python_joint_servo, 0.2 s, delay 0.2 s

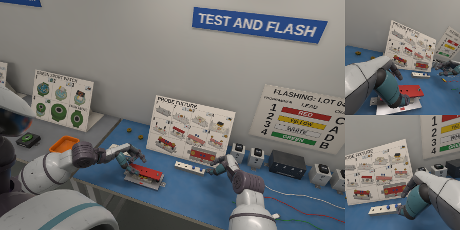R joints 38 49 -14 106 70 -50 37, 718 -270 92, 6 70 -71, 100 -8 0, 13, tips 22 35 153, 23 82 154, 9 54 93. L joints 25 33 -26 134 22 -54 76, 560 20 88, 16 -77 -61, -98 -20 0, 34, tips 21 -21 153, 21 -95 155, 9 -54 84. Torso joints 460. Camera 50 -398 858, 72 37 -59, 49 -87 4
right.servo_j([0.669, 0.851, -0.239, 1.854, 1.223, -0.871, 0.646])
right.gripper.move(0.013)
right.move_thumb(0.022, 0.035, 0.153)
right.move_index(0.023, 0.082, 0.154)
right.move_middle(0.009, 0.054, 0.093)
left.servo_j([0.441, 0.579, -0.451, 2.337, 0.380, -0.945, 1.332])
left.gripper.move(0.034)
left.move_thumb(0.021, -0.021, 0.153)
left.move_index(0.021, -0.095, 0.155)
left.move_middle(0.009, -0.054, 0.084)
torso.move(0.460)

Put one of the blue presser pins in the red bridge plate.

right.servo_j([0.693, 0.847, -0.249, 1.818, 1.231, -0.877, 0.616])
right.move_thumb(0.022, 0.034, 0.153)
right.move_index(0.023, 0.082, 0.155)
right.move_middle(0.009, 0.055, 0.093)
left.servo_j([0.399, 0.776, -0.306, 2.409, 0.597, -0.892, 1.334])
left.gripper.move(0.035)
left.move_thumb(0.022, -0.020, 0.153)
left.move_middle(0.009, -0.055, 0.092)
